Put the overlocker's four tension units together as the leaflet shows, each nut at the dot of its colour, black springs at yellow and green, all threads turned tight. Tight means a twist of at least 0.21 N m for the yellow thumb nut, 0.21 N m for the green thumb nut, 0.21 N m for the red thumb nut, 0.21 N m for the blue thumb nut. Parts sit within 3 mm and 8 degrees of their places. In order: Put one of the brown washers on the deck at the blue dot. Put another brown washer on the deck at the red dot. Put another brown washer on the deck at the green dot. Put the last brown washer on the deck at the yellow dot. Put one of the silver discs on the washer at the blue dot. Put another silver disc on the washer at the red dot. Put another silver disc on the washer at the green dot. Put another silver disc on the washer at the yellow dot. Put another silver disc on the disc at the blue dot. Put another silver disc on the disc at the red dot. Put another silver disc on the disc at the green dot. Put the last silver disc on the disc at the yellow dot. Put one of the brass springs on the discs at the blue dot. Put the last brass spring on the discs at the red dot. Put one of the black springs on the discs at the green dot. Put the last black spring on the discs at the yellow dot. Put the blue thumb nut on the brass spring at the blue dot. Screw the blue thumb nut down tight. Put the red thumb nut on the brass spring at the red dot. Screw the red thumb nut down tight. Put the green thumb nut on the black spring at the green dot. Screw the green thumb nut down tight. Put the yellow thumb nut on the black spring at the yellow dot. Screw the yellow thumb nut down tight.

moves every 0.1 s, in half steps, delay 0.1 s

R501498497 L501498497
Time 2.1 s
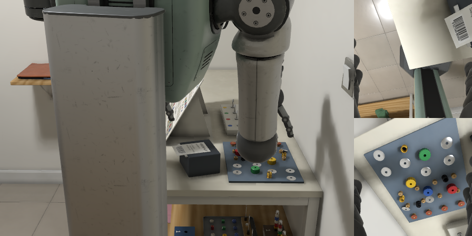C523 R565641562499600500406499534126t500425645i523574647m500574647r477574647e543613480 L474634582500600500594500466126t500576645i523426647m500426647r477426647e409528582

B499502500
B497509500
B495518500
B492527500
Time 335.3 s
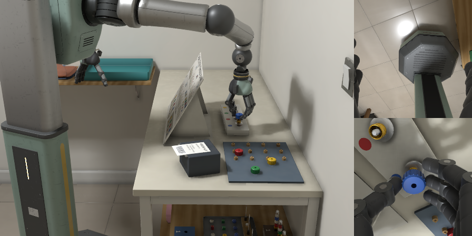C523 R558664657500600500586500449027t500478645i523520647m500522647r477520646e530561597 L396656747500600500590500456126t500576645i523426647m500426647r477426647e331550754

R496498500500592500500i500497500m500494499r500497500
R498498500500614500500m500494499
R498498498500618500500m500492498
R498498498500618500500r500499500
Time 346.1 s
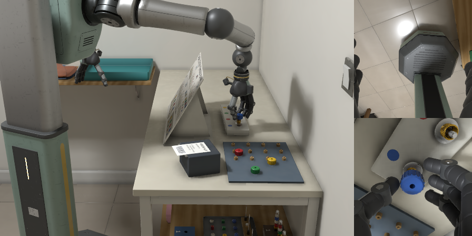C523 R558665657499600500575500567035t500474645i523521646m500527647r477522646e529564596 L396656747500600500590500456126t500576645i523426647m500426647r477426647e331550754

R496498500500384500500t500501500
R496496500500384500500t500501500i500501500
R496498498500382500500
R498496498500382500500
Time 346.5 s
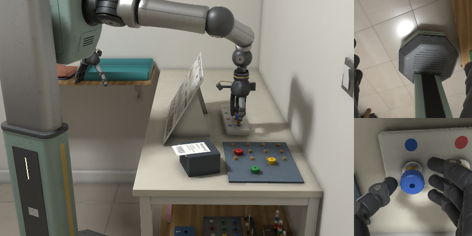C523 R558665657500600500486500599038t500472645i523526647m500527647r477526647e529563596 L396656747500600500590500456126t500576645i523426647m500426647r477426647e331550754

R498498500500382500500
R496498500500384498500
R496498500500384498500
R498496498500382500500
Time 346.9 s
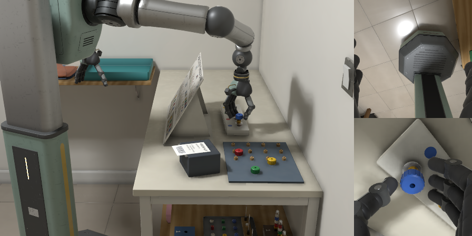C523 R558665657500600500415500553038t500472645i523526647m500527647r477526647e529562596 L396656747500600500590500456126t500576645i523426647m500426647r477426647e331550754

R498498498500382500500
R496498498500382500500
R496498498500382500500
R498498498500382500500
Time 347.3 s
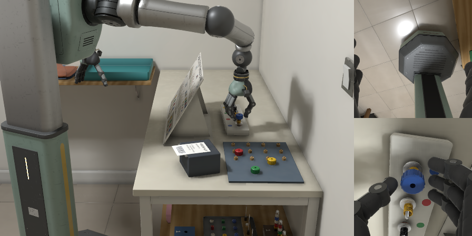C523 R558665657500600500405500469038t500472645i523526647m500527647r477526647e529562596 L396656747500600500590500456126t500576645i523426647m500426647r477426647e331550754

R498498498500382498500e502494506
R498498500500384498500
R498496500500384500500
R496498498500384500500t500501500i500498500m500498500r500498500
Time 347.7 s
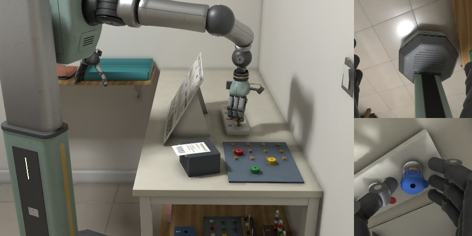C523 R559665657500600500464500407038t500472645i523526647m500527647r477526647e530561597 L396656747500600500590500456126t500576645i523426647m500426647r477426647e331550754

R498498498500384500500t500502500i500499500m500499500
R498498498500382500500t500505499i500497499m500497499r500497499
R498496500500382500500t500500501i500499500m500499500r500499500
R498496500500390500500t500503500i500498500m500498500r500498500
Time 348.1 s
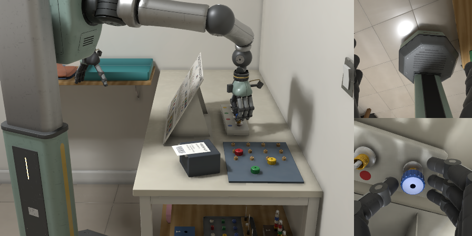C523 R559665657500600500548500412035t500473645i523525647m500526647r477524647e530561597 L396656747500600500590500456126t500576645i523426647m500426647r477426647e331550754

R498498498500428500500t500500501i500499500m500499500r500499500
R496498498500472500500t500504500i500496500m500496500r500496500
Rt500505500i500495500m500495500r500495500
Rt500505500
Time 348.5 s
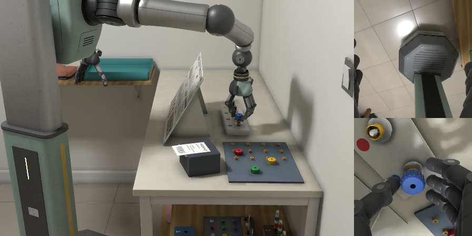C523 R558665657500600500586500450031t500475645i523523646m500524646r477523646e530561597 L396656747500600500590500456126t500576645i523426647m500426647r477426647e331550754

Rt500501500i500501500m500499500r500501500
R498498500t500504499i500500499m500498500r500500499
R498498500502508500500t500508497i500498499m500496499r500498499
R498498500502544500500t500515494i500494498m500492497r500494498
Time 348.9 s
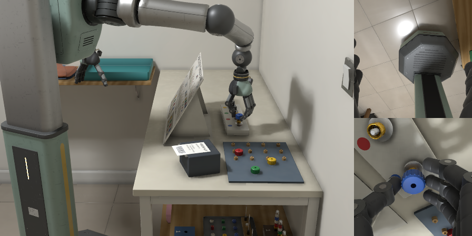C523 R558665657500600500586500450028t500477645i523520646m500522647r477520646e530561597 L396656747500600500590500456126t500576645i523426647m500426647r477426647e331550754

R496498500500584500500t500520491i500491497m500488496r500491497
R498498500500602500500t500519492
R500496500500606500500t500518493i500494499m500485496r500494499e502496506
R500496498500606500500
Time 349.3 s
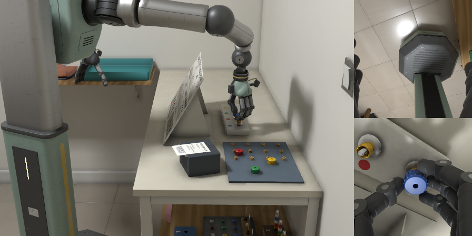C523 R558665658500600500550500413024t500482644i523513644m500524647r477512644e530562597 L396656747500600500590500456126t500576645i523426647m500426647r477426647e331550754

R500496498500606500500i500497500m500483495r500497500
R500496498500606500500m500481495
R500496498500608500500t500517493i500498499m500481494r500498499
R500496496500606500500
